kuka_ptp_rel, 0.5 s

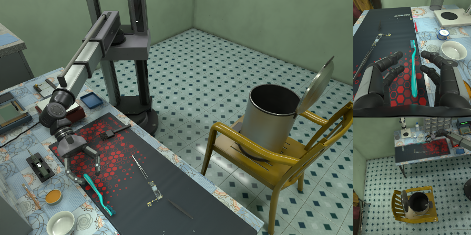R joints 3 183 168 47 -52 30, 1039 97 771, 64 55 -54, 65 -76 0, 36, tips 18 -26 147, 18 26 147, -18 26 147, -18 -26 147. Torso joints 572. Camera 1501 386 1457, -74 1 -68, 1 100 0

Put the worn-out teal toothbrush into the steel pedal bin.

PTP_REL {A1 -1.42, A2 12.6, A3 12.7, A4 -8.72, A5 -3.30, A6 6.18}
GRIP(32.0)
SET_thumb({thumb_x 0.0, thumb_y -0.6, thumb_z 0.0})
SET_index({index_x 0.0, index_y -0.1, index_z 0.0})
SET_middle({middle_x 0.0, middle_y 0.7, middle_z 0.0})
SET_ring({ring_x 0.0, ring_y -0.7, ring_z 0.0})
